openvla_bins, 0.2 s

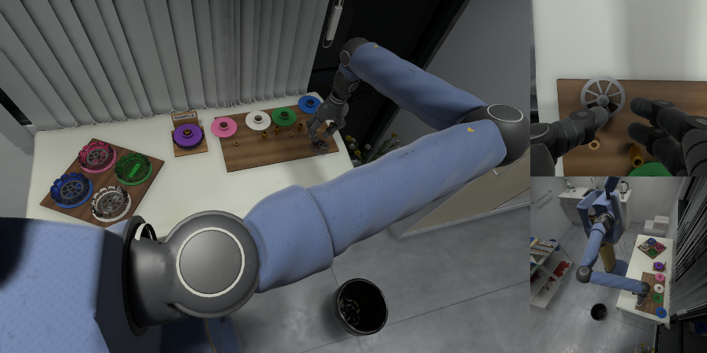R 214 -162 1165, -15 52 84, -96 12 -25, 23, tips 0 -23 177, 15 22 178, -15 21 178. Base. Camera 1908, 7 -51 -86

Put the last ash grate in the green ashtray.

143 124 133 128 129 130 38 128 128 128 128 128 128 128 128 128 128 128 128
